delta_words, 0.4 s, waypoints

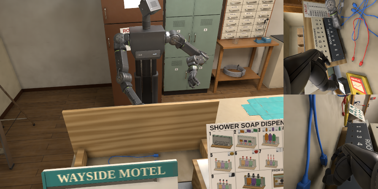R 29 1000 1026, -16 68 -71, 98 1 -22, 15, tips 14 20 90, 14 59 91, 6 36 62, -8 34 55, -18 33 49. L 354 772 1267, 50 68 -53, 72 0 69, 16, tips 14 -20 91, 14 -60 91, 6 -36 62, -8 -34 55, -18 -33 50. Base. Camera 1019, -2 54 84, 100 4 0

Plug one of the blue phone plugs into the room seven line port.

R right 3 up 51 away 15 tipaway 0 open 1t500499500i500500500m500500500r500500500l500500500 L right 1 tipaway 0 open 1t500500500i500499500m500500500r500500499l500500499 B500500500
